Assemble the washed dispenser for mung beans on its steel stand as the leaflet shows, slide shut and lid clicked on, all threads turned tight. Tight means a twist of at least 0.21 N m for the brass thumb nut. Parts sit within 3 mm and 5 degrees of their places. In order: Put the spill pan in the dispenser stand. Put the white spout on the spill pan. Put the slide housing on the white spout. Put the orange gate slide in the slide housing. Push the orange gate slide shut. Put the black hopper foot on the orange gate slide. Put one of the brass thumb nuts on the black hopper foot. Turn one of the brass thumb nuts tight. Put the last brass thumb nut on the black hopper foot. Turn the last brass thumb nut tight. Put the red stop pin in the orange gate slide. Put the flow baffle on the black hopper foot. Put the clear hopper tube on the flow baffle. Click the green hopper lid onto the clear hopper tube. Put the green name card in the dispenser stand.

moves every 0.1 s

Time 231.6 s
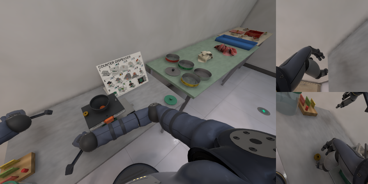C547 R424655283500600500407500536029t515517624i515577625m506544574r490540566l478539559e520605310 L338629306451587493567533433038t515480624i524427626m506427625r490460566l479461560e363567217 E479547

R500505501
R500505500
R500504500
R500504500
R501505499
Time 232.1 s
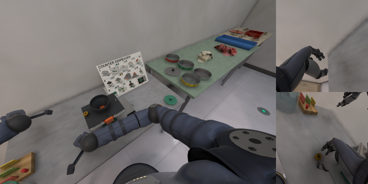C547 R424658283500600500407500537029t515517624i515577625m506544574r490540566l478539559e520606309 L338629306451587493567533433038t515480624i524427626m506427625r490460566l479461560e363567217 E479547

R501505499
R500505500
R500505501
R500504500
R500504500
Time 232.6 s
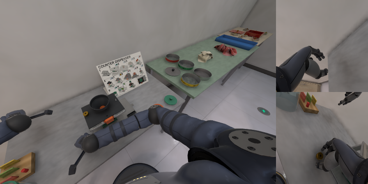C547 R424661283500600500407500537029t515517624i515577625m506544574r490540566l478539559e521607308 L338629306451587493567533433038t515480624i524427626m506427625r490460566l479461560e363567217 E479547

R500504500
hold
hold
hold
Rt500505500i500495500
hold
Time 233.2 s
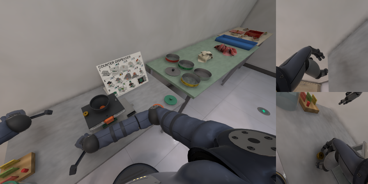C547 R424662283500600500407500537026t515519624i515575625m506544574r490540566l478539559e521607308 L338629306451587493567533433038t515480624i524427626m506427625r490460566l479461560e363567217 E479547

Ri500495500
Rt500504500i500495500
Ri500495500
Rt500503500i500495500
Rt500503500i500495500
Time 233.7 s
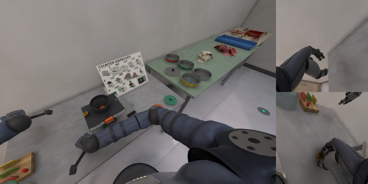C547 R424662283500600500407500537017t515524624i515568626m506544574r490540566l478539559e521607308 L338629306451587493567533433038t515480624i524427626m506427625r490460566l479461560e363567217 E479547

Rt500504500i500495500
Ri500495500
Rt499500500i500498499
Rt500505499i500493498m500500499r500500499
Rt501511497i502488496m500500497r500500497l501500497
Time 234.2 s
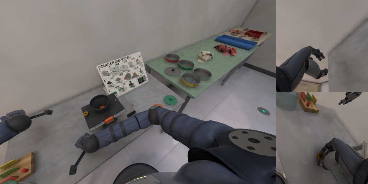C547 R424662283500600500407500537014t515525624i515564625m506544574r490540565l478539559e521607308 L338629306451587493567533433038t515480624i524427626m506427625r490460566l479461560e363567217 E479547

Rt501515496i502486496
Rm500500497r500500497
R500496499m500500497r500500497l501500498
R498489499m500500497l501501498
R495477498i502486496m500500497r500500497l500500498e493490506
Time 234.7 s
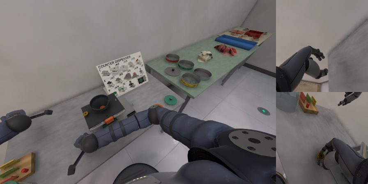C547 R423659283500600500407500537012t515527624i515564625m506544569r490540561l479540555e520607308 L338629306451587493567533433038t515480624i524427626m506427625r490460566l479461560e363567217 E479547

R493466496m500500497l500500498e489485508
R495457498m500500497r500501497l500500498e489483509
R499451502500501500500e493481511
R506451509500502500500m500500497r500501498l500501498e499480514
R513453515500502500500e506480517
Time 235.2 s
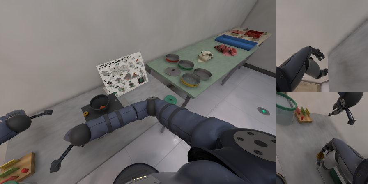C547 R424634285499600500408499538012t515527624i515564625m507544564r490541557l479540552e517597314 L338629306451587493567533433038t515480624i524427626m506427625r490460566l479461560e363567218 E479547

R519456520500502500500e512480519
R522459523500503499500m500501499r500501499l500501499
R525463527500503499500
R527467530500503500500
R529471533500503500500r499501499
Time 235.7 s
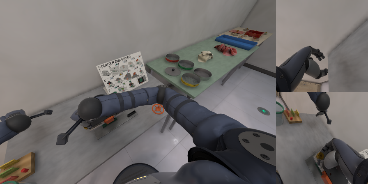C547 R437613299499600500410499543013t515527624i515564625m507545563r490542556l478542551e527587324 L338628306451587493567533433038t515480624i524427626m506427625r490460566l479461560e363567217 E479547

R529474535500504499500
R529477536500504499500
R529480537500504500500e535485510
R528483540500505500500
R528487543500506500500
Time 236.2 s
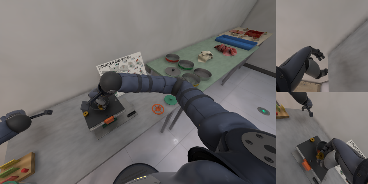C547 R452602320499600500414499551013t515527624i515564625m507545563r490543556l478542551e545580330 L338629306451587493567533433038t515480624i524427626m506427625r490460566l479461560e363567217 E479547

R526493544500507500500
R522498546500507499500
R516507543500508499500
R510517537500509500500
R505526528500508500500
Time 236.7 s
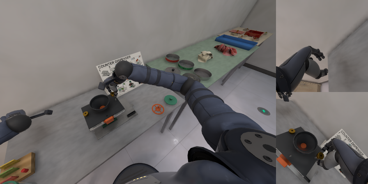C547 R461606343500600500423500563013t515527624i515564625m507545563r490543556l478542551e558580330 L338629306451587493567533433038t515480624i524427626m506427625r490460566l479461560e363567217 E479547

R501531519501507500500
R499530510501506500500
R499524504500504500500
R499515501500502500500
R500507500
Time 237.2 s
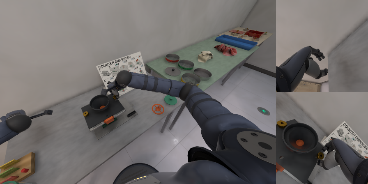C547 R461619347500600500428500569013t515527624i515564625m507545563r490543556l478542551e558586327 L338629306451587493567533433038t515480624i524427626m506427625r490460566l479461560e363567217 E479547

R500501499
hold
hold
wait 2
R499501500501501501500
R499504500
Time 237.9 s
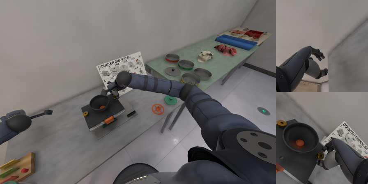C547 R461619347500600501428499569013t515527624i515564625m507545563r490543556l478542551e558587327 L338629306451587493567533433038t515480624i524427626m506427625r490460566l479461560e363567217 E479547

R499505499e501498501
R500505500e501498501
R501505500e501502499
R500505500
R500502500
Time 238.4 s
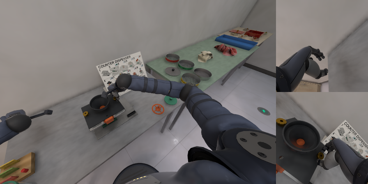C547 R461622347500600501428499570013t515527624i515564625m507545563r490543556l478542551e559587327 L338628306451587493567533433038t515480624i524427626m506427625r490460566l479461560e363567217 E479547

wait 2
Ri502487496m500500501
Rt500501499i500499499m500500502r500499501l500500501
Rt500495500i500505500m500500503r500499502l500499502
Rt496496500i504504500r500499503
Rt489499500i510501500m500500502l501499502
